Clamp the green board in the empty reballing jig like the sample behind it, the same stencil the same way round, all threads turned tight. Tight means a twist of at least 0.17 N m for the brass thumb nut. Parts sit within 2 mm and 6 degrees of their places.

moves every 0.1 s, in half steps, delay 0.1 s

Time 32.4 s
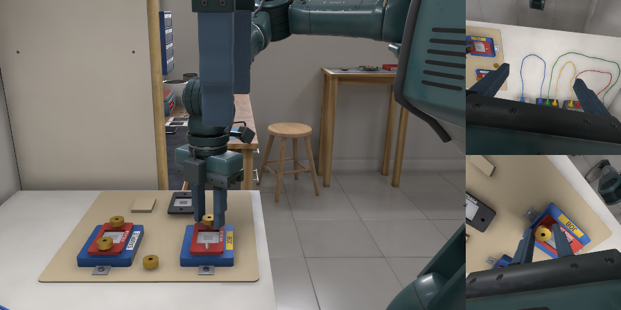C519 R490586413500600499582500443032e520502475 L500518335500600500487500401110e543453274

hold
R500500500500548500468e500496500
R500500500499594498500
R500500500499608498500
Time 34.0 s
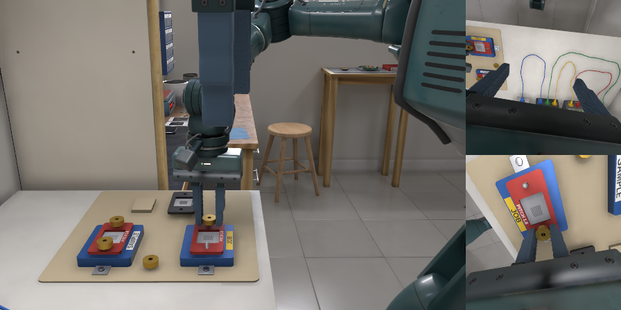C519 R490586413500600499402500520023e520503476 L500518335500600500486500401110e543453274

R500500500500612497500
R500500500499610498500
R499500498500610500500
R500500500499612498500
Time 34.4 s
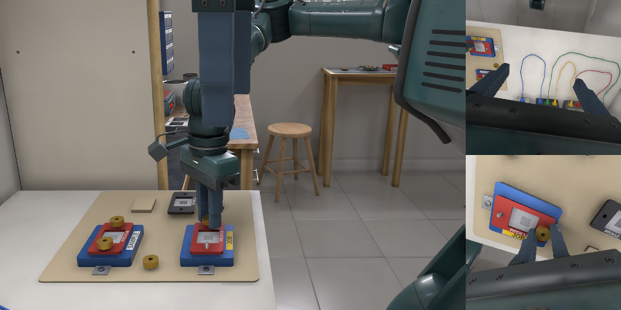C519 R490586413500600499450501586023e520503476 L500518335500600500486500401110e543453274

R500500500499612498500e500500500
R500500500500612500500
R500500500500612500500
R500500500499610498500
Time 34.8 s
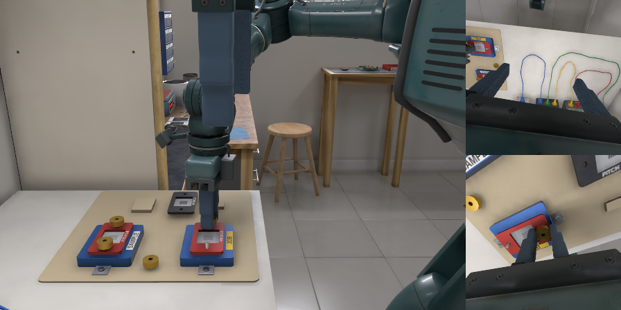C519 R490586413499600499531501595023e520503476 L500518335500600500486500401110e543453274

R500500500499610498500e502502499
R500500500499612498500
R500500500499612498500
R500500500500610497500e497502497
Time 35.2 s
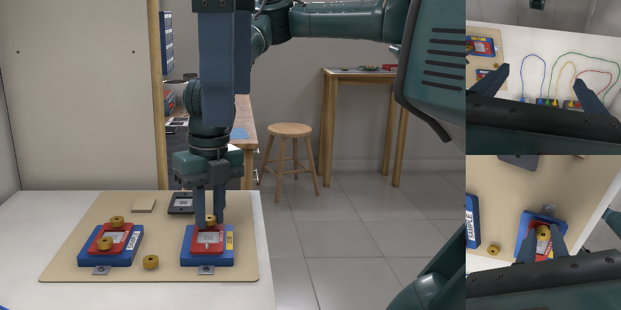C519 R490586413499600499591501541023e521504476 L500518335500600500486500401110e543453274

R500500500500602497500
R500500500500564500500
R500500500500524500500
hold
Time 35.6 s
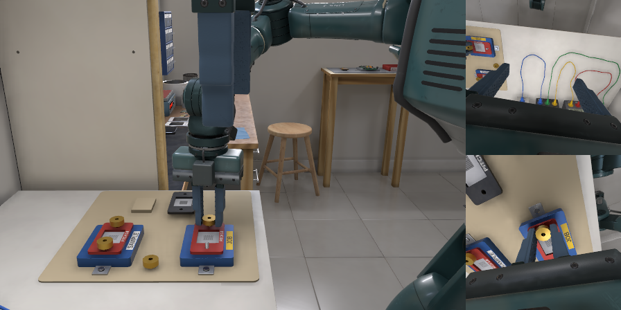C519 R490587413500600499598500482023e521504476 L500518335500600500486500401110e543453274

hold
R500500500500454500510
R500500500500406500509
R500500500500390500500e497496500
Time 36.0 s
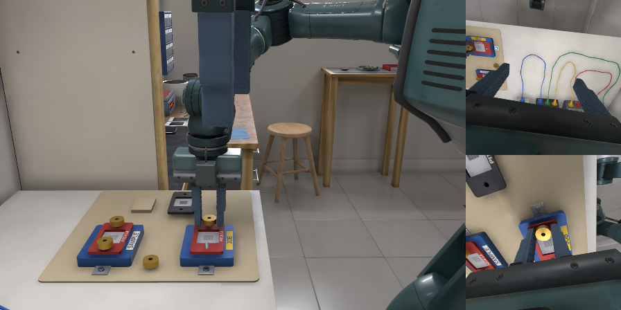C519 R490586413500600499600500505031e521504476 L500518335500600500486500401110e543453274

R500500500501390502500
R500500500501388502500
R500500500500388500500e500496500
R500500500500390500500
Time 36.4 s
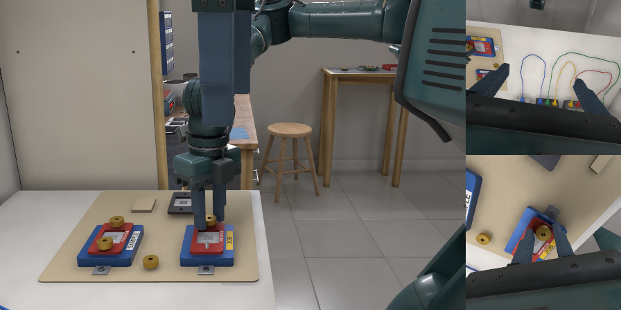C519 R490587413500600499563500578032e520504476 L500518335500600500486500401110e543453274

R500500500498390501500
R500502500498388501500
R500500500501388502500e499494496
R500500500501390502500
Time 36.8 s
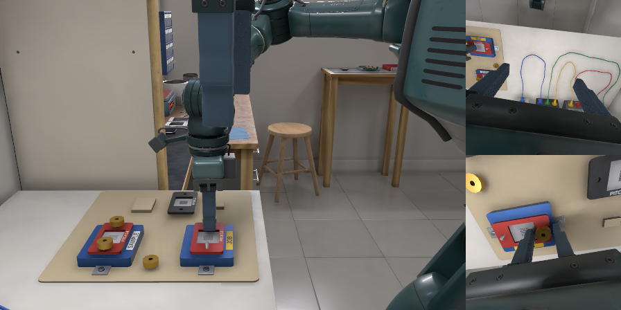C519 R490587413500600499484501599032e520504476 L500518335500600500486500401110e543452274

R500498500500390500500
R500500500500390500500
R500500500500390500500e500496500
R500500500500388500500
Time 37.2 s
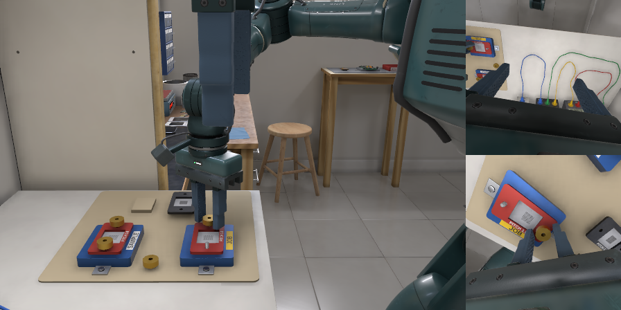C519 R490587413500600500416500555032e520503476 L500518335500600500486500401110e543453274

R500500500498388501500
R500502500498390501500
R500500500501390502500e500496500
R500500500501388502500
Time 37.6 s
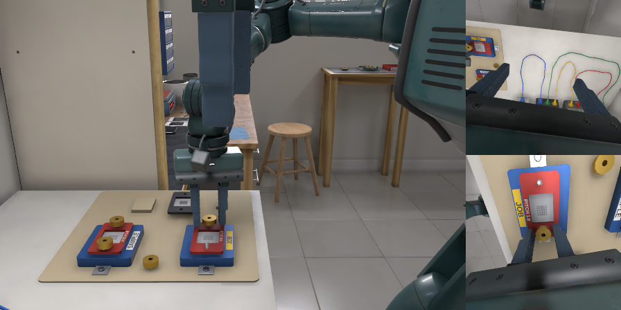C519 R490587413500600499403500474032e520503476 L500518335500600500486500401110e543453274

R500500500500388500500
R500500500500390500500e500496500
R500500500500390500500
R500500500501388502500
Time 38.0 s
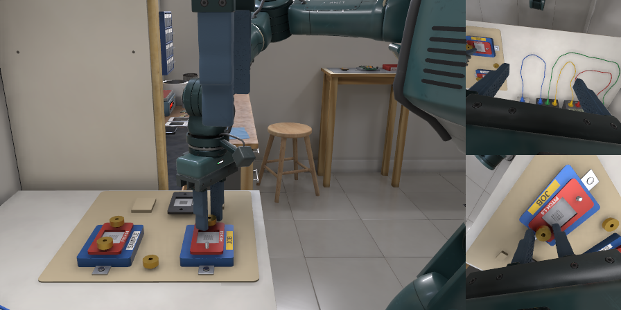C519 R490587413500600499455499411032e520502475 L500518335500600500486500401110e543452274

R500500500501388502500
R500500500500390500500
R500500500500390500500e499494498 Le501500502
R498500501500388500500
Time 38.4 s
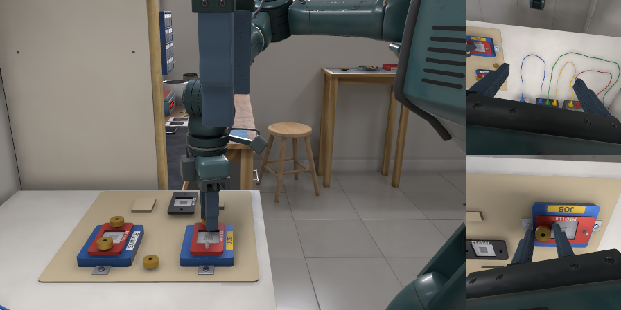C519 R490587413500600499536499407032e520503475 L500518335500600500486500401110e543452274

R500498500501396502500
R500500500498436501500
R500500500500478500500
hold
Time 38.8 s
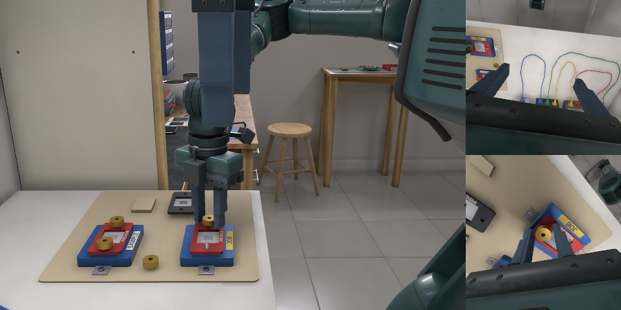C519 R490587413500600499582499443032e520502475 L500518335500600500487500401110e543452275

hold
R500500500500546500468
R500500500500594500500
R500500500500610500500e500500500
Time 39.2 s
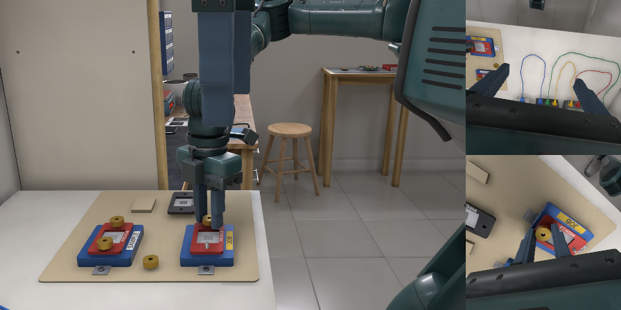C519 R490587413500600499567500426025e520502475 L500518335500600500486500401110e543452275

R500500500499610498500
R500500500499610498500e501494502
R500500500499612498500
R500500500500612500500
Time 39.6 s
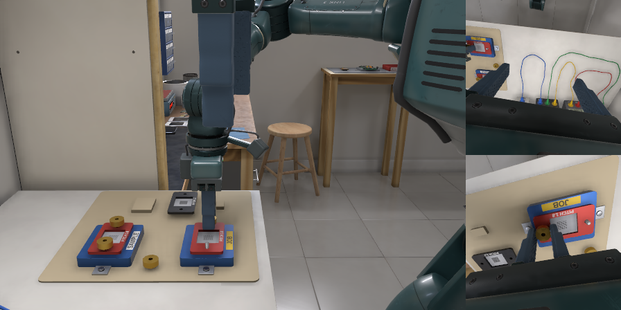C519 R490587413500600499490499400024e520502475 L500518335500600500487500401110e543453275

R500500500500612500500
R500500500499610498500
R500500500499610498500
R500500500499612498500e500496500
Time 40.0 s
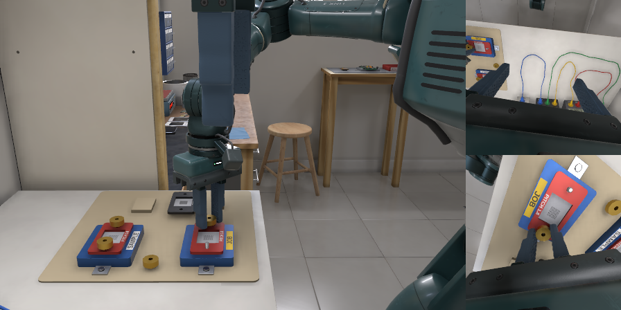C519 R490587413500600499419500441024e520503475 L500518335500600500486500401110e544453275

R500500500500612500500
R500500500502610499500
R500500500500610497500
R500500500499612498500
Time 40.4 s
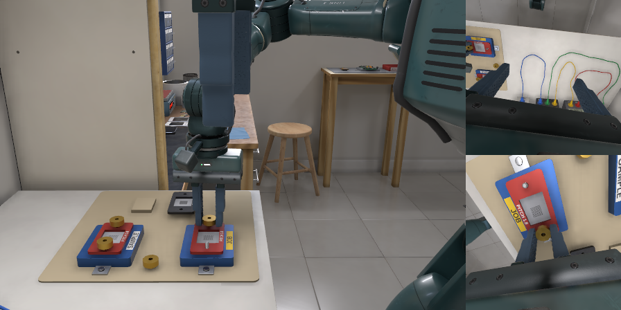C519 R490587413500600500402500520024e520502475 L500518335500600500486500401110e543453275

R500500500499612498500
R500500500499612498500e500500500
R500500500499612498500
R500500500499610498500
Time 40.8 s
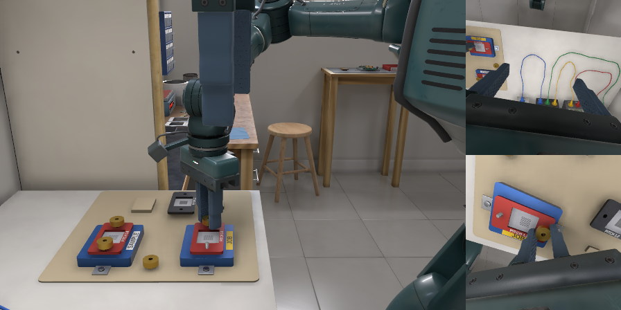C519 R490587413500600499450501587024e520503476 L500518335500600500486500401110e543452275

R500500500499610498500e501500502
R500500500499610498500
R500500500499612498500
R500500500499612498500
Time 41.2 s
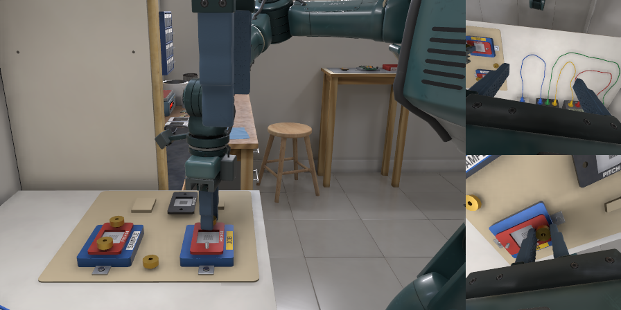C519 R490587413500600499530501595024e520503476 L500518335500600500486500401110e543452275

R500500500500612500500e497500500
R500500500500610500500
R500500500499610498500
R500500500499612498500e500500503
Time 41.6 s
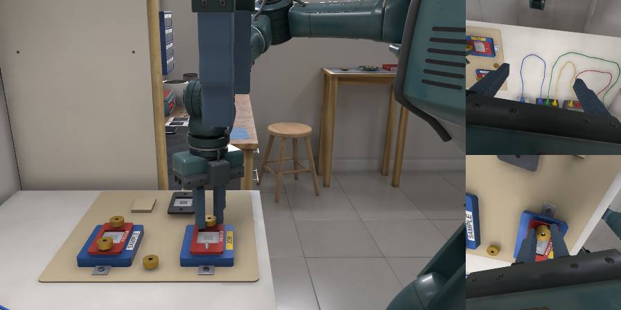C519 R490587413499600499591501541024e520504476 L500518335500600500486500401110e543452275

R500500500499604498500
R500500500502564499500
R500500500502522499500
hold
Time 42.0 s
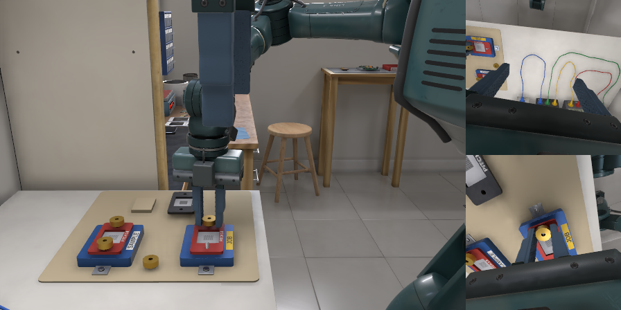C519 R490587413499600499598501482024e520504476 L500518335500600500486500401110e543453275

R500500500499500498500
hold
hold
R500500500500454500510
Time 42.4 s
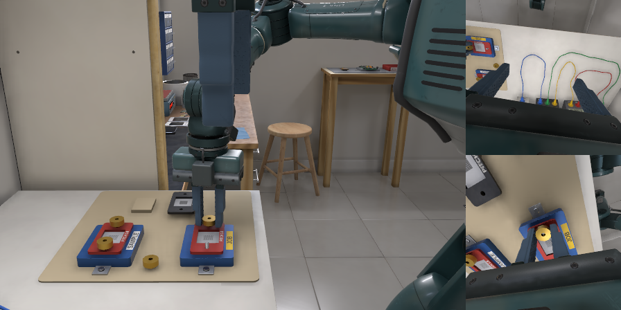C519 R490587413500600499598500482024e520504476 L500518335500600500486500401110e543453275

R500500500500408500508
R500500500500390500500
R500500500500388500500e497494500
R500500500501390502500
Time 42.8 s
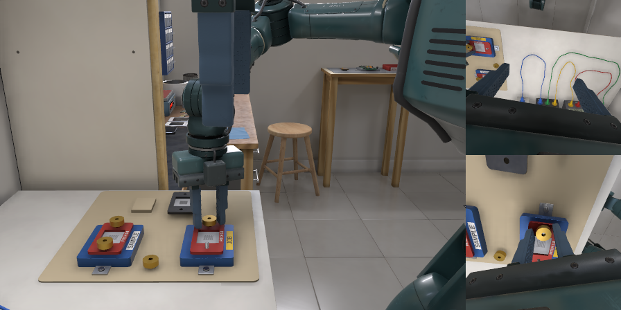C519 R490587413500600499589500545032e521505476 L500518335500600500486500401110e543453275

R500500500500390503500
R500500500500388500500
R500500500500388500500e499494496
R500500500500388500500
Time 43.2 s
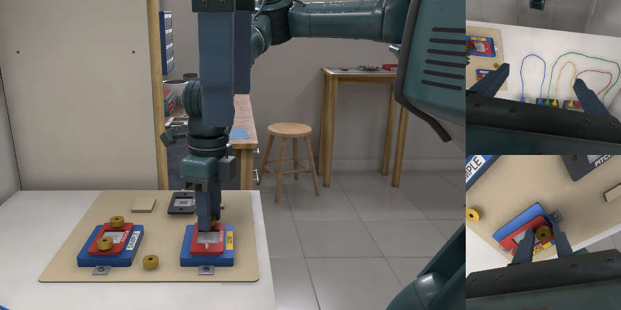C519 R490587413500600499526501597032e520504476 L500518335500600500486500401110e543452275

R500500500498388501500
R500500500500390503500
R500500500501390502500
R500500500500388500500e499496498
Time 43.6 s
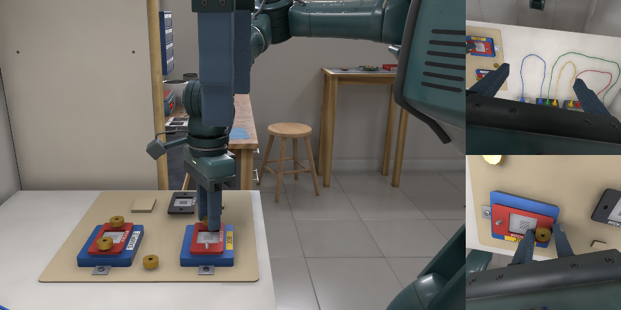C519 R490587413500600499446500584032e520503476 L500518335500600500486500401110e543453275

R500500500500388500500
R500502500501390502500
R500502500500390500500
R500500500500390500500
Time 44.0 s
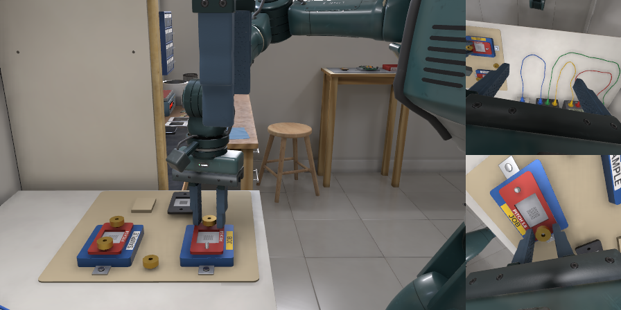C519 R490587413500600500401500516032e520503475 L500518335500600500486500401110e543452275

R500500500498390501500e500494500 Le501500502
R500500500498388501500
R500498500501388502500
R500498500501390502500
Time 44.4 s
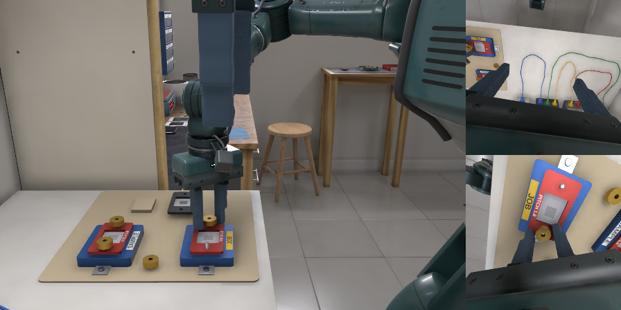C519 R490587413500600499422499437032e520502475 L500518335500600500486500401110e543452275

R500500500500390500500
R501500502500390500500
R500500500501388502500e499494498 Le501500502
R500500500501388502500
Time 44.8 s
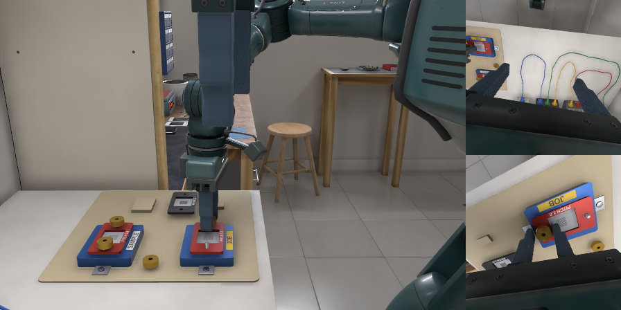C519 R490587413500600499495499400032e520503475 L500518335500600500486500401110e543452275

R500500500500390500500
R500500500500390500500
R500500500500396500500
R500500500500436500500
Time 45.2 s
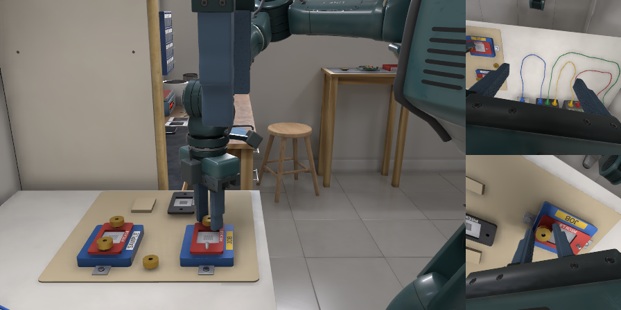C519 R490587413500600499570500429032e520502475 L500518335500600500486500401110e544452275

R500500500500478500500
hold
hold
R500500500500546500468e500496500
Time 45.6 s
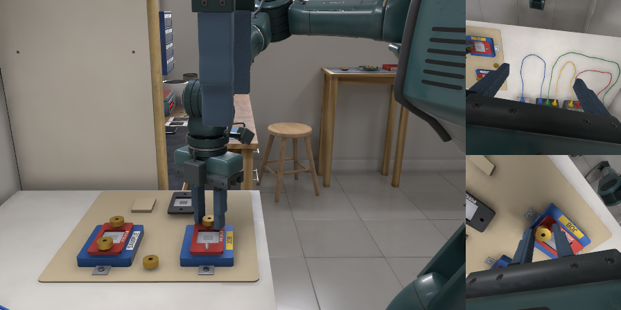C519 R490587413500600499583499444032e520502475 L500518335500600500486500401110e544452275

R500500500500594500500 Le497506497
R500500500500610500500
R500500500500610500500e500500500
R500500500500610500500
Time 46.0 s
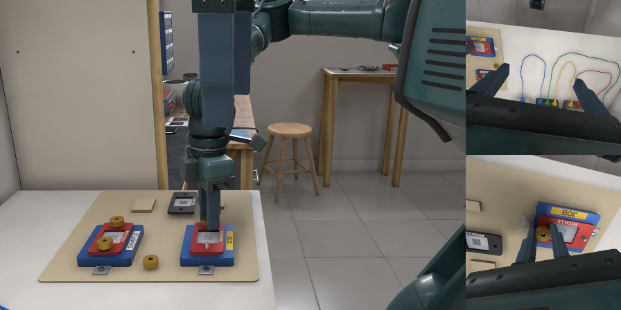C519 R490587413500600499531499405024e520502475 L500518335500600500487500401110e543453274

R500500500499612498500e500500500
R500500500499612498500
R500500500499612498500
R500500500499612498500e501498502
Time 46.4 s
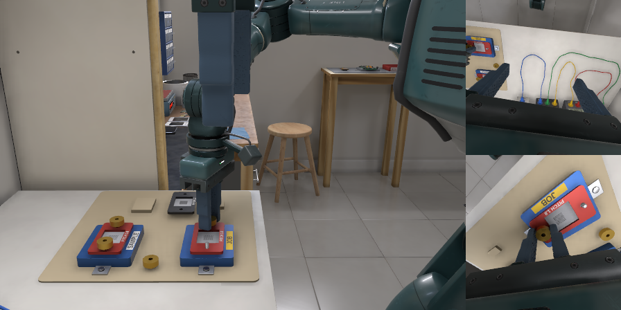C519 R490587413500600500450499413024e520502475 L500518335500600500486500401110e543452274

R500500500500610500500
R500500500500610500500
R500500500499612498500
R500500500499612498500
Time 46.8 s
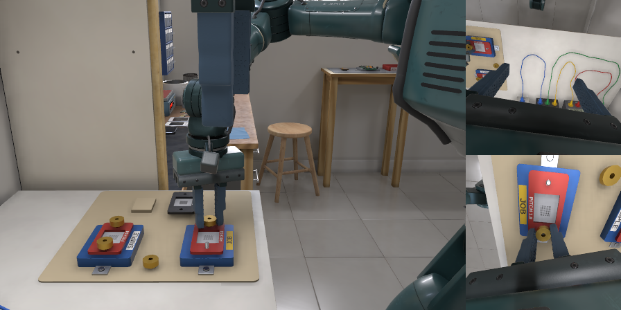C519 R490587413500600499402500479024e520503475 L500518335500600500487500401110e543453274

R500500500502610499500e499500498
R500500500502610499500
R500500500499612498500e501498502
R500500500499612498500
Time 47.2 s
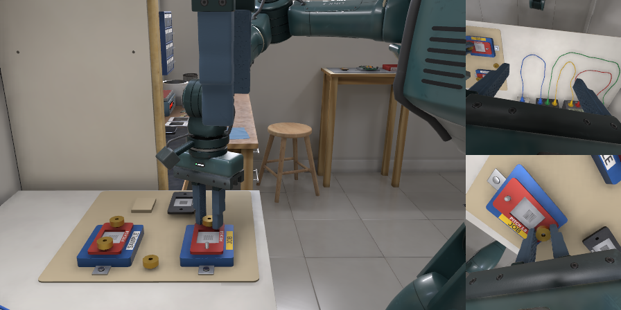C519 R490587413500600500419500559024e520503475 L500518335500600500486500401110e543452274

R500500500499610498500
R500500500499610498500
R500500500499612498500e501498502
R500500500499612498500
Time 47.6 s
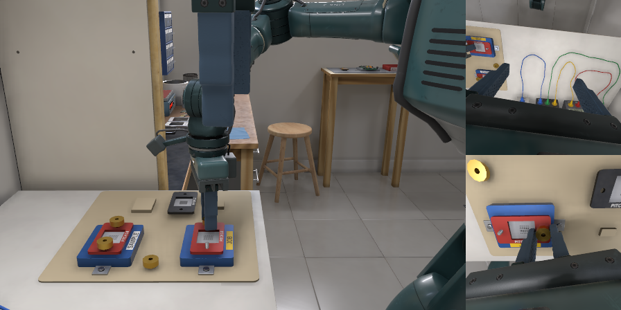C519 R490587413500600499489501599023e520504476 L500518335500600500486500401110e543453274

R500500500499610498500
R500500500499610498500
R500500500499612498500e498502501
R500500500499612498500
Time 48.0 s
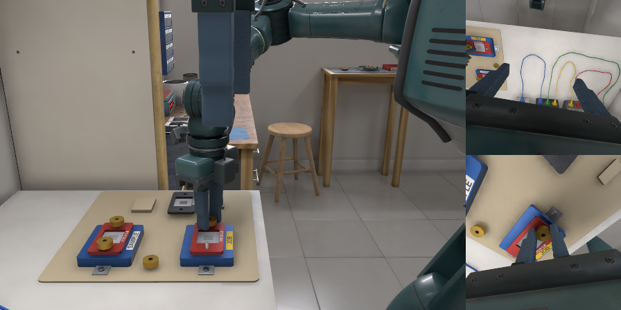C519 R490587413500600499567501575023e520504476 L500518335500600500486500401110e543453274

R500500500500610500500
R500500500502610499500e499500498
R500500500499604498500
R500500500499566498500
